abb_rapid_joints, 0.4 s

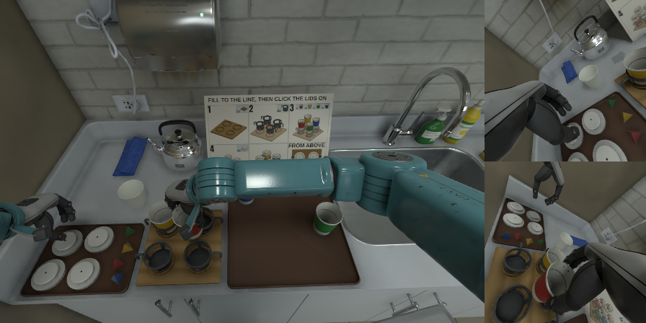R joints 60 17 -84 101 34 -65 48, 417 51 169, 0 0 -100, 77 64 0, 64, tips 15 6 125, 24 86 126, 6 85 126. L joints 8 42 -10 112 31 -72 23, 447 338 163, 0 0 -100, -100 0 0, 32, tips 15 -23 124, 23 -70 125, 6 -70 125. Torso joints 519. Base. Head -12 47. Camera 97 -17 676, 67 -14 -73, -21 -98 0
T_ROB_R: MoveAbsJ [60.1,16.7,-84.2,100.7,34.0,-65.4,47.6], vmax, fine, tool0;
T_ROB_R: g_MoveTo 64.4;
T_ROB_R: Set_thumb [15.2,6.1,124.6];
T_ROB_R: Set_index [23.9,85.6,125.8];
T_ROB_R: Set_middle [6.2,85.5,125.6];
T_ROB_L: MoveAbsJ [8.4,42.3,-10.0,111.9,31.0,-72.2,22.8], vmax, fine, tool0;
T_ROB_L: g_MoveTo 32.1;
T_ROB_L: Set_thumb [15.2,-23.1,124.2];
T_ROB_L: Set_index [23.5,-70.4,125.2];
T_ROB_L: Set_middle [6.4,-70.2,124.9];
Set_torso [519.3];
Set_base [0.0,0.0,0.0];
Set_head [-12.0,47.0];

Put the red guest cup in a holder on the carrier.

T_ROB_R: MoveAbsJ [58.2,1.8,-86.6,91.6,28.4,-68.8,52.9], vmax, fine, tool0;
T_ROB_R: g_MoveTo 48.2;
T_ROB_R: Set_thumb [15.0,11.1,124.5];
T_ROB_R: Set_index [23.9,83.1,125.8];
T_ROB_R: Set_middle [6.2,83.5,125.6];
T_ROB_L: MoveAbsJ [8.4,42.3,-9.9,112.0,31.1,-72.3,22.8], vmax, fine, tool0;
T_ROB_L: g_MoveTo 31.9;
T_ROB_L: Set_thumb [15.2,-23.0,124.2];
T_ROB_L: Set_index [23.5,-70.5,125.1];
T_ROB_L: Set_middle [6.4,-70.3,124.8];
Set_base [-0.2,0.2,0.0];
Set_head [-12.0,46.9];
